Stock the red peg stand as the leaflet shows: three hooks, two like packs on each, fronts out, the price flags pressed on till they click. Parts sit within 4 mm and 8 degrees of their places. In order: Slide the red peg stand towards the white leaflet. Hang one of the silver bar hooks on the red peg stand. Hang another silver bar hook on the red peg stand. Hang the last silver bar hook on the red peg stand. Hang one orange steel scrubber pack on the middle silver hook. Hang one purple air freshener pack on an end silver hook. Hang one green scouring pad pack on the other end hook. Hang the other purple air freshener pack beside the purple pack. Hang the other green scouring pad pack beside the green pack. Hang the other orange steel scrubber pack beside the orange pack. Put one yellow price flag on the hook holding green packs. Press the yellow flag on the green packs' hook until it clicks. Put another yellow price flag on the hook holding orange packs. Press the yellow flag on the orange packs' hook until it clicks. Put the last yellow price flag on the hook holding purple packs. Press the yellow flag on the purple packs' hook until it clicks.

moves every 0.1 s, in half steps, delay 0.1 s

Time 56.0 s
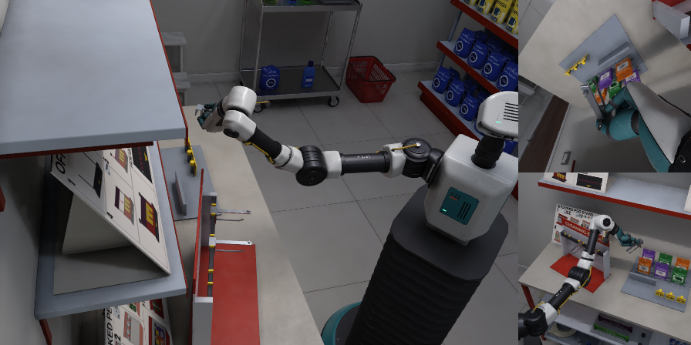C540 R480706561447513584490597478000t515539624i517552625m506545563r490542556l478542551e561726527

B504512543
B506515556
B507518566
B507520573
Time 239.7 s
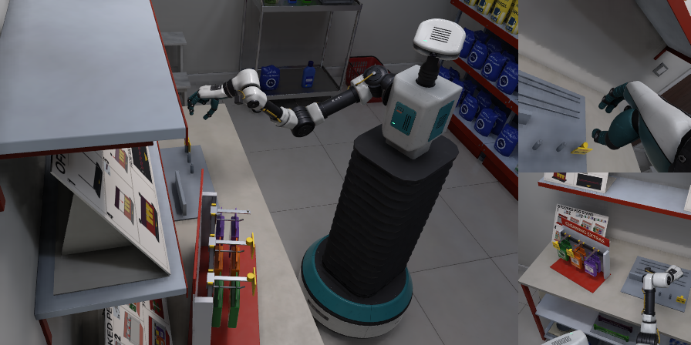C540 R468750618462593500407462501037t515521625i523573626m506573625r490540566l478539560e567762640

R474592542499478504500
R476592543499478504500
R478592543499478504500
R477588541500480506500
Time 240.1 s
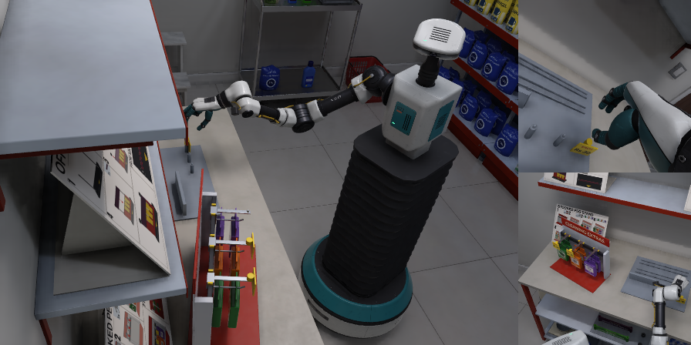C540 R462769626460591494409460487037t515521625i523573626m506573625r490540566l478539560e570769657

R483574537500482506500
R488562532499486504500
R493544522499490502500
R496528516499494502500
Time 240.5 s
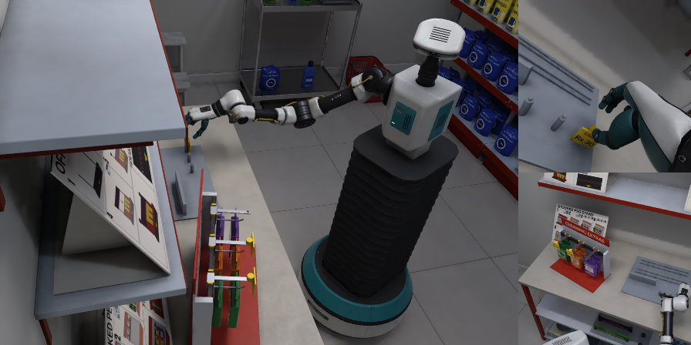C540 R458784633458590489413457477037t515521625i523573626m506573625r490540566l478539560e573772667

R500512506
hold
hold
hold
R502514501499500504500
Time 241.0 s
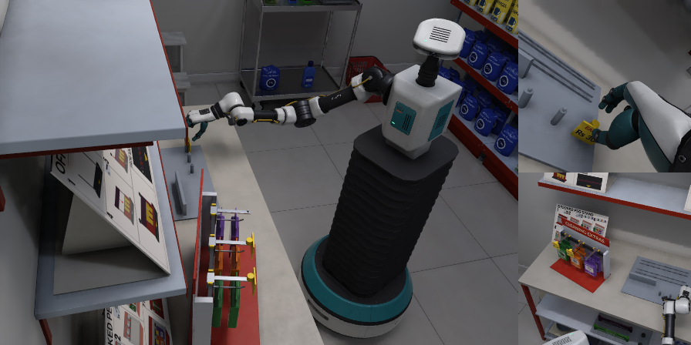C540 R458787634458590488413456476037t515521625i523573626m506573625r490540566l478539560e574772669

R501530504498500509500
R500540502498500507500
R498530500
R501518498
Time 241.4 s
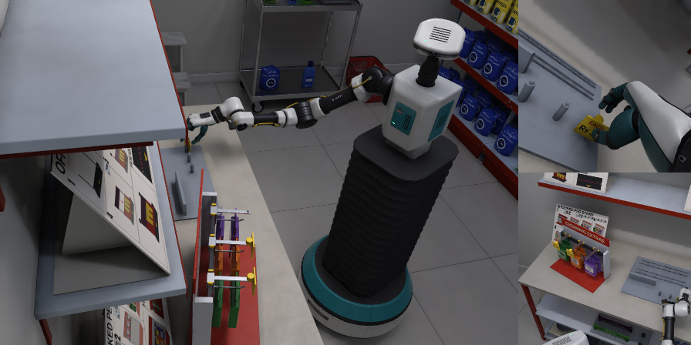C540 R457791635455588487415453476037t515521625i523573626m506573625r490540566l478539560e576774669

hold
R504496499
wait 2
Rt500506499i500493499m500496500
Rt500506499
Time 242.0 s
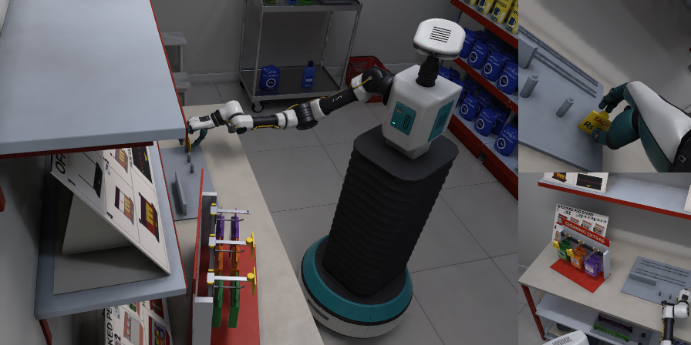C540 R457795635454588487415453476037t515521625i523573626m506573625r490540566l478539560e576775668

Rt500505500i500494500m500496500
Rt500503500i500496500m500496500
Ri500495500m500496500
Rt500503500i500495500m500496500
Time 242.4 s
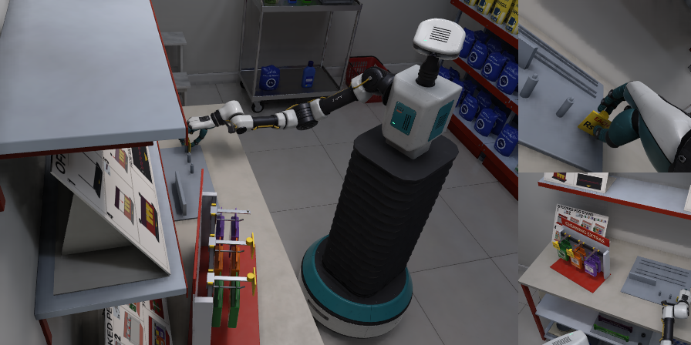C540 R457795635454588487415453476025t515527624i523565626m506568625r490540566l478539560e576775668

Rt500503500i500495500m500496500
Rt500504500i500500499m500496500
Rt500499500i500501499m500496500
Rm500495500
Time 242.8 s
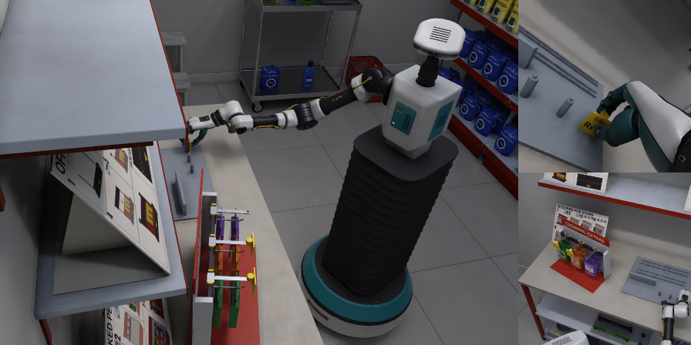C540 R457795635454588487415453476019t515528624i524562626m506563625r490540566l478539560e576775668

Rt500502500i500499500m501500500
Rt500507499i499497500m500498499r500500499l501500499
Rt500510498i499496499m500497498r500500497l501500497
hold
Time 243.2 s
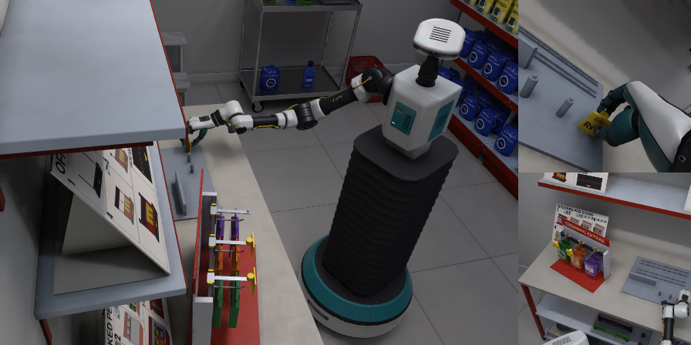C540 R457795635454588487415453476019t515528625i524563625m507562625r490540566l479539560e576775668

Ri500495499m500496498r500500497l501500497
Rt501508498r500500497l501500497
R502488500
R502478500r500500497l500500498
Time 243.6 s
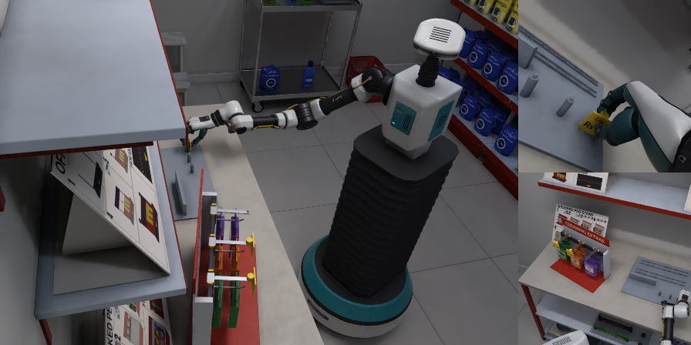C540 R457795635455588487415453476017t515530624i524562625m506561625r490540562l479539556e576775668

R507458496
R514438488500504502500t501509498r500501497l500501498
R523422478500508500500t501510498
R534414464500514498500l500501498
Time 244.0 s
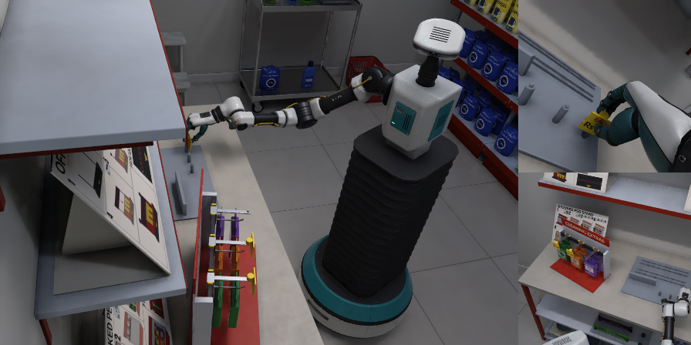C540 R458788634454588487415452477017t515529624i524561625m506561625r490540559l479539553e576774669

R544406456501518498500t501511497i499495498m500495499r500501499l500501499
R550404452502520500500t501512497i499494498r500501499l500501499
R551404456502520500500l500501499
R551406458500520498500m499495498r499501499l500501499
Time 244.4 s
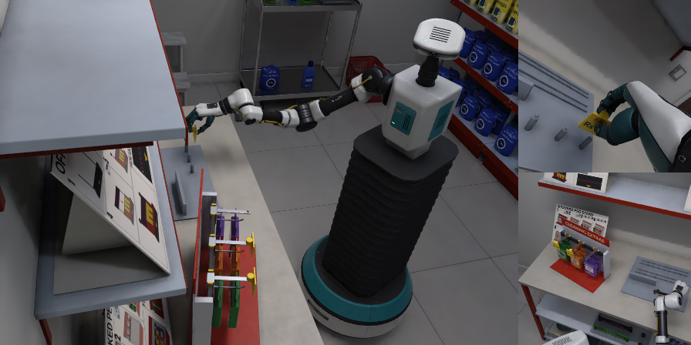C540 R464774628454588492413453485016t515530624i524561625m507561625r490541557l479541552e575774663

R552406460500522498500
R552408462501522498500
R551414464501520498500
R544426470500516498500
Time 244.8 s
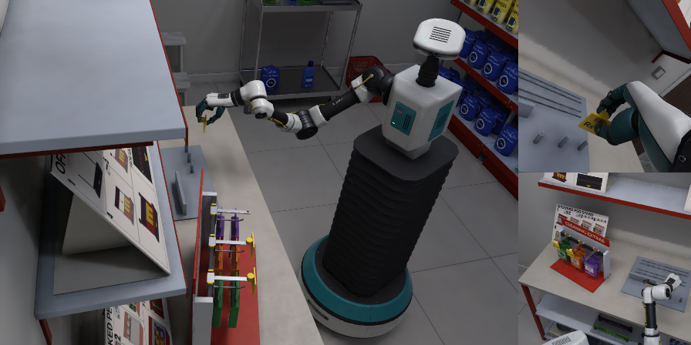C540 R475754619454589499411454499015t515530625i524561625m506560625r490542556l478542551e573773649

R535442477500512498500
R525458485502510500500
R516474492502506500500t502512496m500497499r500501499
R509486496
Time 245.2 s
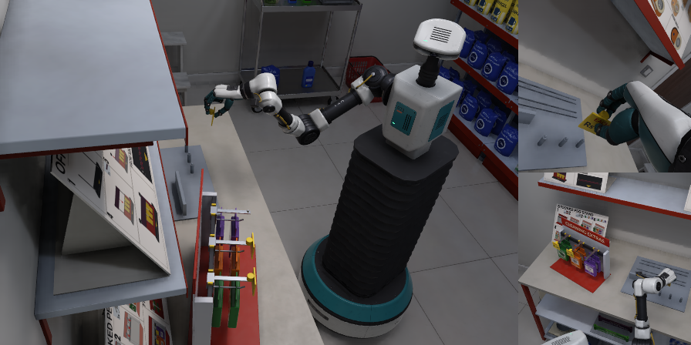C540 R482742614455589503411455508015t515530624i524561625m506560625r490542556l478542551e573769636

hold
hold
hold
B500501503
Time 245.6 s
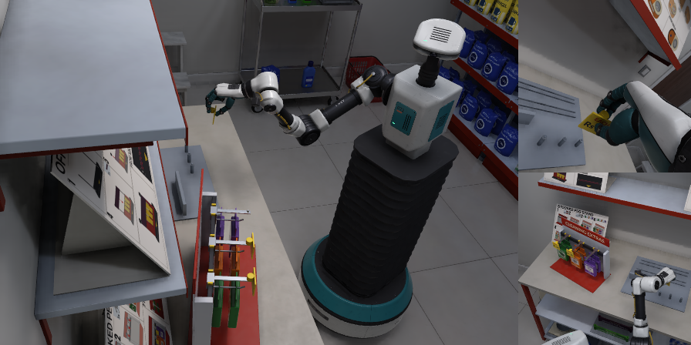C540 R482741614455589504411455508015t515531624i524561625m506560625r490543556l478542551e573768634

B501504514
B501509529
B502514544
B502518556
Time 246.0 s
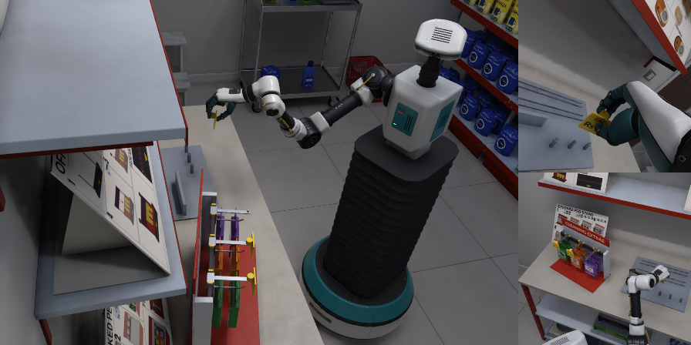C540 R484741602455589502411455503015t515531624i524561625m506560625r490543556l478542551e573768629

B502520566
B502522572
B502524577
Rt502511497i498493498 B502524576
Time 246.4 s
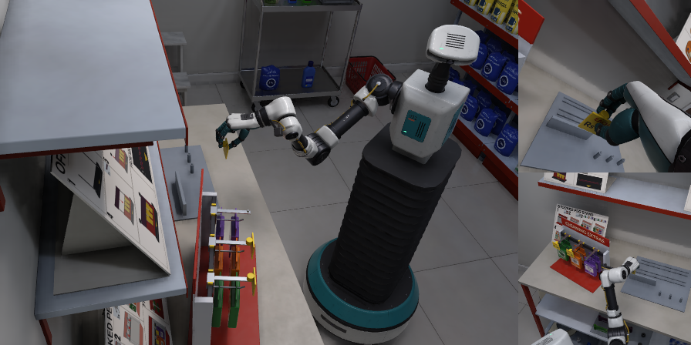C540 R498741559455589493412455486015t515531624i524561625m506560625r490543556l478542551e579768605

B502522571
B502519564
B502517555
B502512540
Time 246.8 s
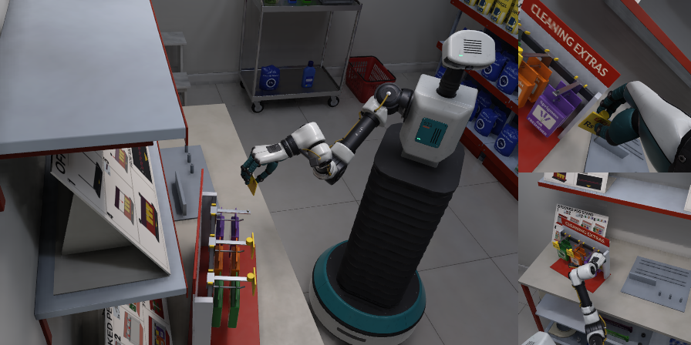C540 R520741519457589485416455469015t515531624i524561625m506560625r490543556l478542551e591768579

B501508525
B500503510
hold
hold
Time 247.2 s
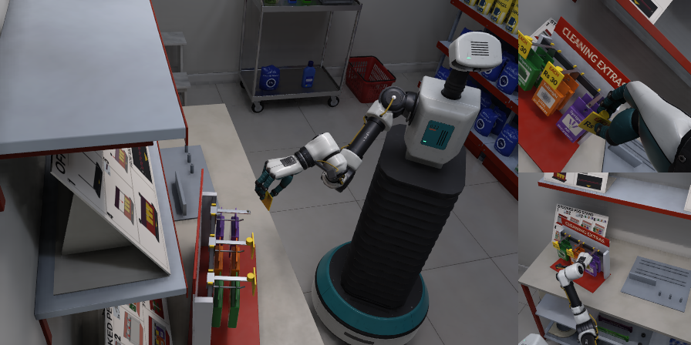C540 R528741507458589482418455464015t515531624i524561625m506560625r490543556l478542551e597768570

hold
hold
Rm500498499
hold
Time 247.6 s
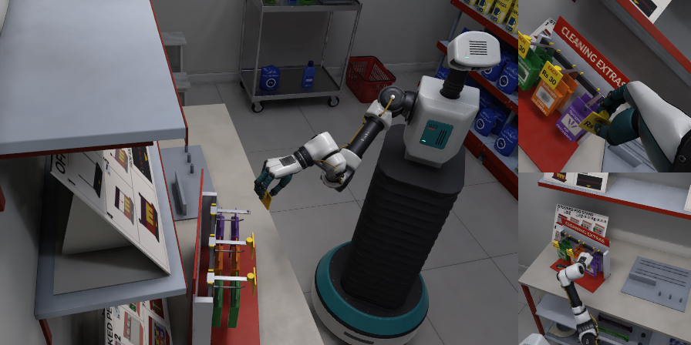C540 R528741508459589482418455464015t515531624i524561625m506560625r490543556l478542551e597768570

R502496501
hold
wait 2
R497494497500508498500
R490494494501518496500
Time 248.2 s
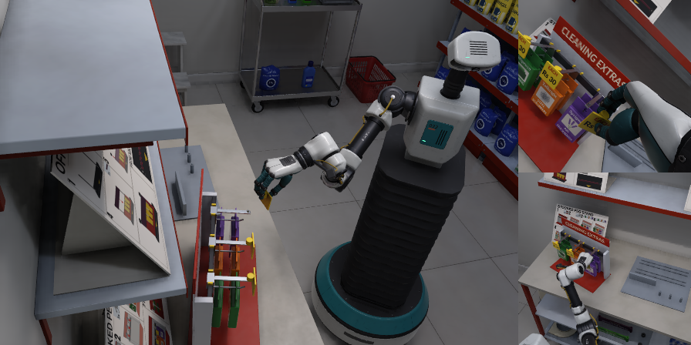C540 R528741508459589482418455464015t515531624i524561625m506560625r490543556l478542551e597768570

R481494488502528493500
R477494483502536491500
R476496477500538492500
R480498472500536492500
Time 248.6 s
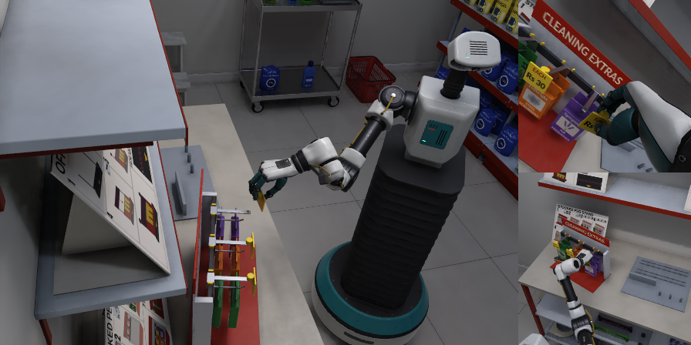C540 R523741505461592491410460481015t515531624i524561625m506560625r490543556l478542551e599762563

R486500470500532494500
R493498473501526496500
R497498478500520500500
R500498485500514500500
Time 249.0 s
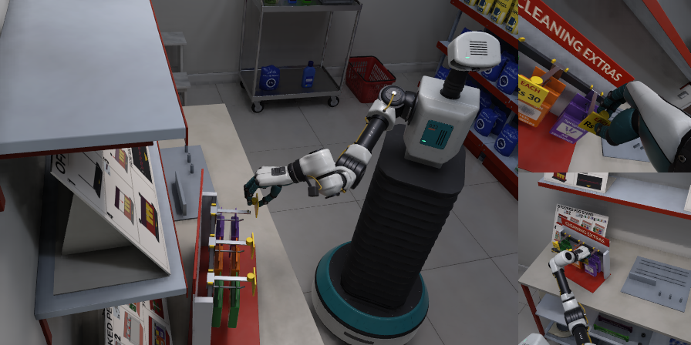C540 R520741500464593499407464500015t515531624i524561625m506560625r490543556l478542551e601751554

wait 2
R502496501
hold
R502496501500500502500
hold
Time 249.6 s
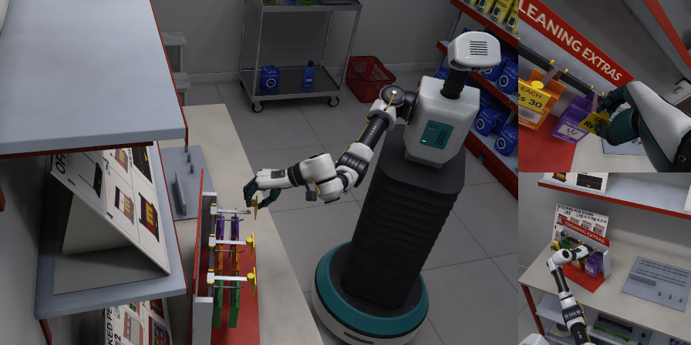C540 R520742498464593501407464504015t515531624i524561625m506560625r490543556l478542551e602747552

R504496501
hold
R500498500t501511497i499492497m501498500
R493506498500498500500
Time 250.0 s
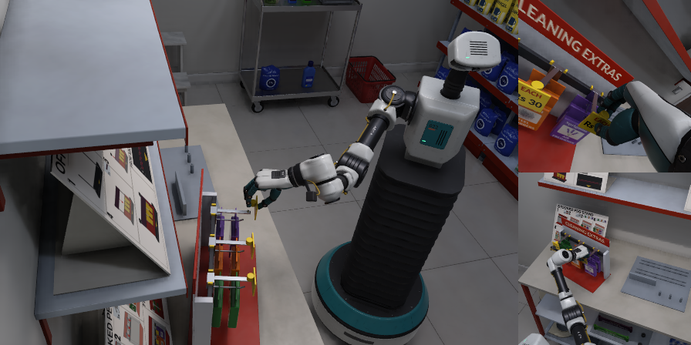C540 R520742498463593501407463504015t515531624i524561625m506560625r490543556l478542551e602747552

R489512497500496498500
R489512497
R493508498500498500500
R498506500
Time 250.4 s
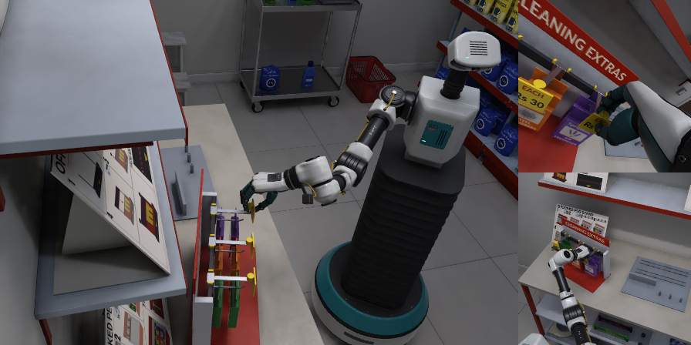C540 R518745497464593501407464502015t514531624i524561625m507561626r490543556l478542551e601747553

R502506501
R505506503
R502504501
R500502502
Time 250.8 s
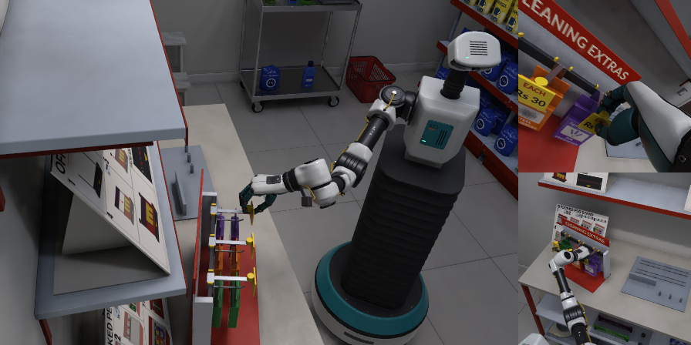C540 R517746497464593501407464502015t514531624i524561625m507561626r490543556l478542551e601748553

R500502502
R502504501
R502502501t503511497m499497499
hold
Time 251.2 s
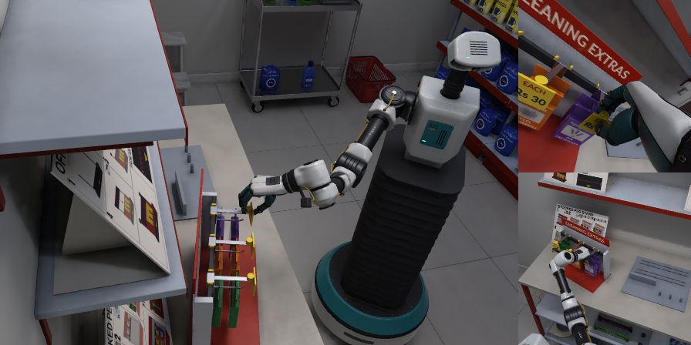C540 R517747497464593500407464502015t514531624i524560625m507561625r490543556l478542551e601748553

hold
R502500501500508500500
R502498501500514500500
R504496499500512500500
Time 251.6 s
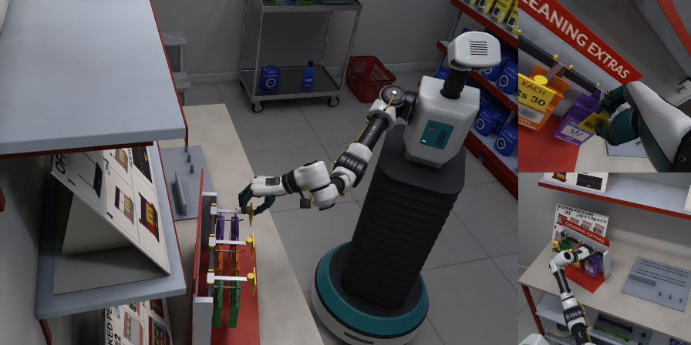C540 R517748497463593501407463505015t515531624i524560625m506560625r490543556l478542551e601748553

hold
hold
hold
R502498501t502506499i499496499m500499500
R500498502t499500500i500499500m500499500
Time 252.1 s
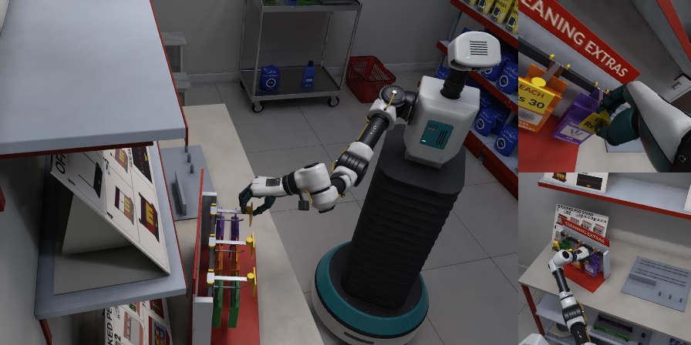C540 R517748497464593503407464509015t515531624i524560625m506560625r490543556l478542551e601746552

Rt500498500i500502500m500502500
Rt500496500i500505500m500505500
Rt501491499i500512500m500514499r500499502l500499501
R503494503t501491500i500513501m500512500r500498506l501498505
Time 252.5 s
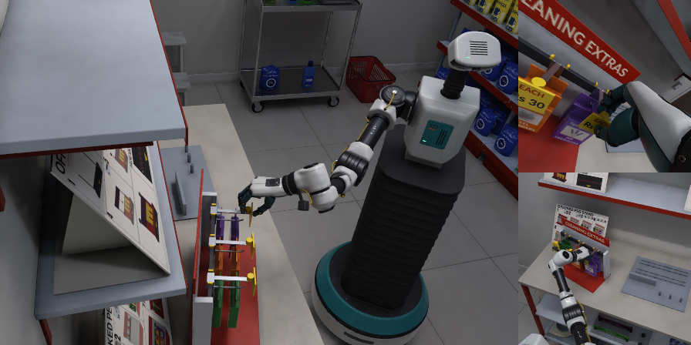C540 R517748497464593503407464508020t514528624i524562625m506562625r490543556l478542551e601746552

R503482503t500495500i500508500m500507500r500499504l500499504
R505468503500502498500t500499500i500502500l501498504
R518464506499500496500t500501500i500499500r500499505l500499504
R531470507500500492500m501500500l501499504
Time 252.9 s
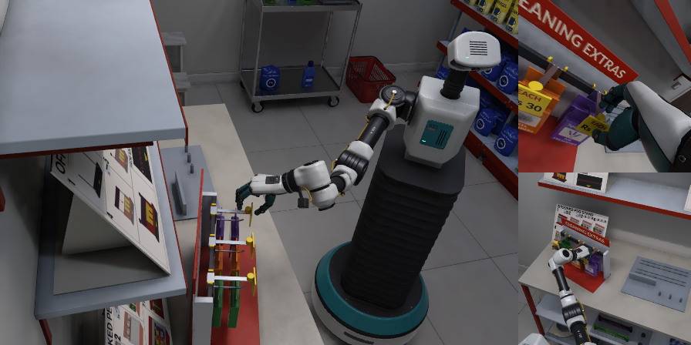C540 R517745497465593503407464509038t515520624i524574625m506573625r490541560l478539556e601744552

R535482508499500490500r500499504
R529486507500500492500r500500502
R518492506499500496500l500500501
hold
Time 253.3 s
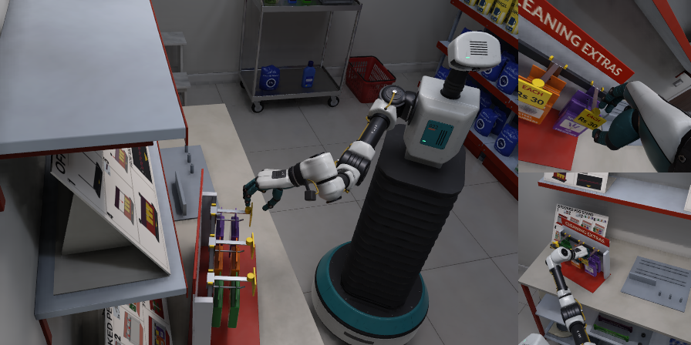C540 R523742498470595502405470509037t515521624i524573625m507573625r490540566l479539559e602744551

hold
hold
R503504503
R503512503
R503516503
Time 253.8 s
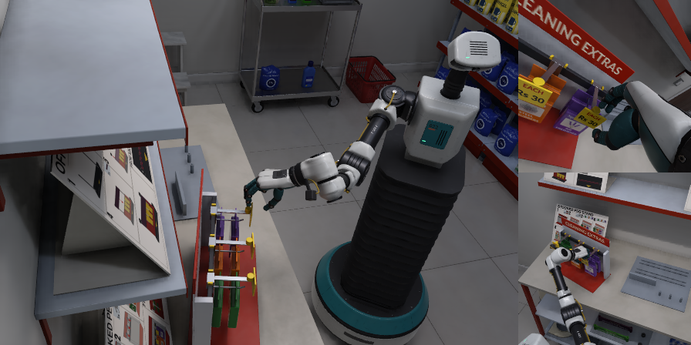C540 R523743499470595502405470509037t515521624i524573625m507573625r490540566l478539560e602744551

R502514501
R502518501
R502526501
R500534502
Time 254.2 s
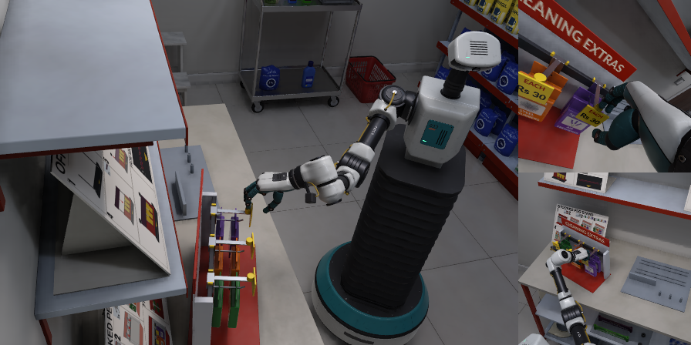C540 R523745499469595502405469509037t515521624i524573625m507573625r490540566l478539560e602747552

R498538500
R498536500i499498501
R498534499
R496524499i498496501
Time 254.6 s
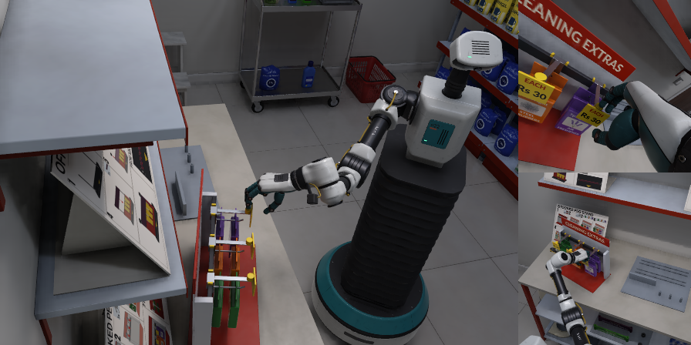C540 R523746499466594500406467510039t515521624i525575625m507573625r490540566l478539560e603749552

R496510499
R496498501i499495500
R499490502
R502480501
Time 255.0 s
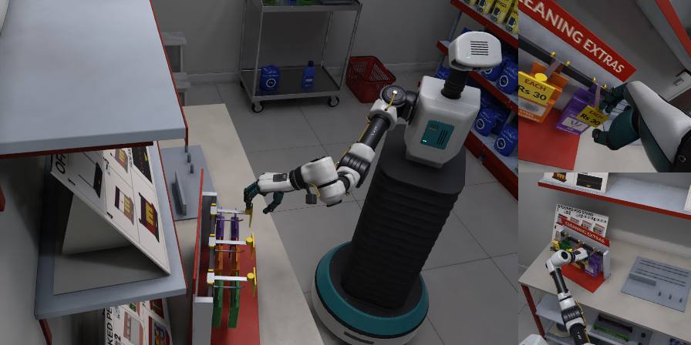C540 R523745498468595501406468509037t515521624i523572626m507573625r490540566l478539560e602747552

R504474501
R507476502i500501500
Ri501502500
hold
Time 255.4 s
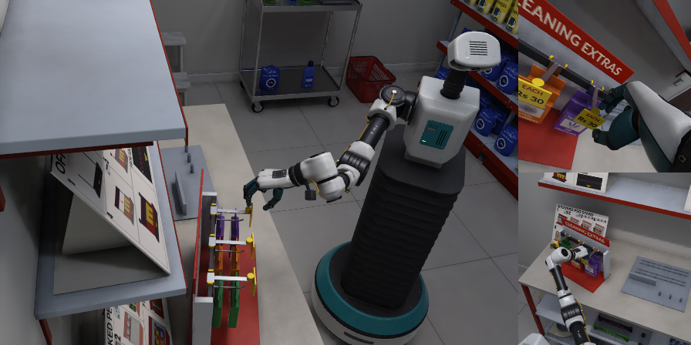C540 R522742498470595502405470509036t515521624i523571625m507573625r490540566l478539560e602744551

hold
hold
R508474498
R519454495
R548446486
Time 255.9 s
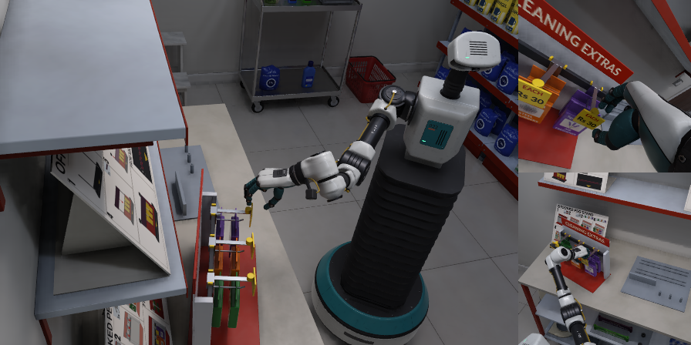C540 R523741498470595502405470509037t515521624i524572625m507573625r490540566l478539560e602743551

R575460479
R592468472
R592472472
R582476475
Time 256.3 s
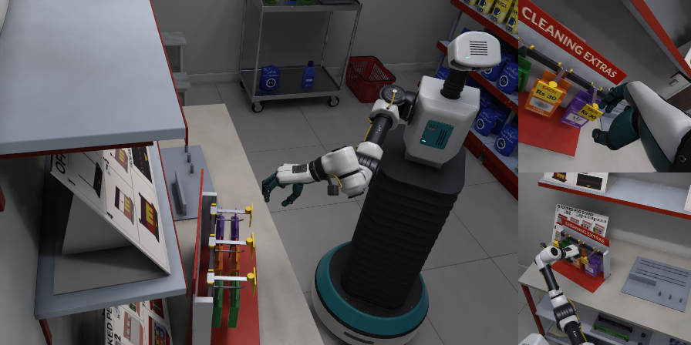C540 R535733494470595502405470509037t515521624i524572625m507573625r490540566l478539560e609740546

R567478481
R550484485
R535488491
R520494497
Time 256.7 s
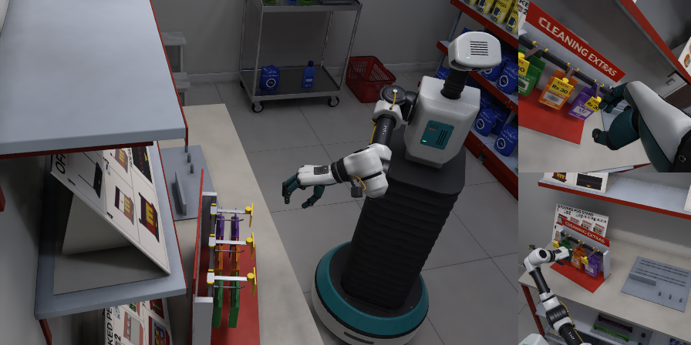C540 R549729490470595502405470509037t515521624i524572625m507573625r490540566l478539560e617739543

R510494499
hold
hold
hold
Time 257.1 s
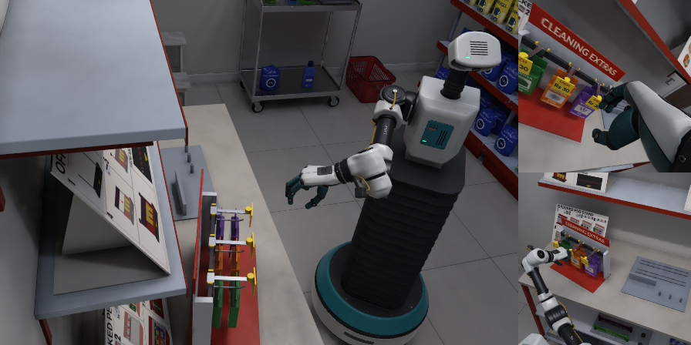C540 R551729489470595502405470509037t515521624i524572625m507573625r490540566l478539560e618739542

hold
hold
hold
hold
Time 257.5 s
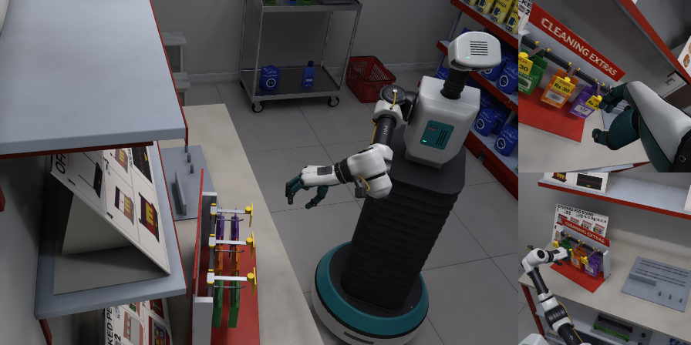C540 R551729489470595502405470509037t515521624i524572625m507573625r490540566l478539560e618739542

hold
hold
hold
hold
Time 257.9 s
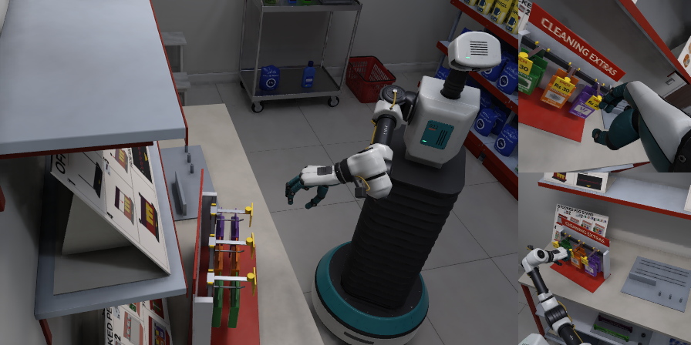C540 R551729489470595502405470509037t515521624i524572625m507573625r490540566l478539560e618739542

done
